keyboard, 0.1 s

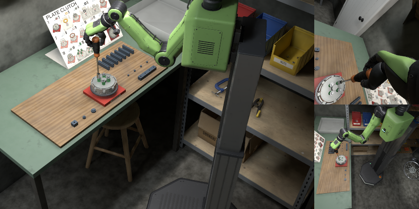R -233 1154 1606, -1 96 27, -100 0 -3, 26, tips 15 24 124, 24 66 125, 6 64 125, -10 42 56. Base. Camera 2317, 3 69 73, 100 -4 0

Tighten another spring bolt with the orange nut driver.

> k2 e3 x15
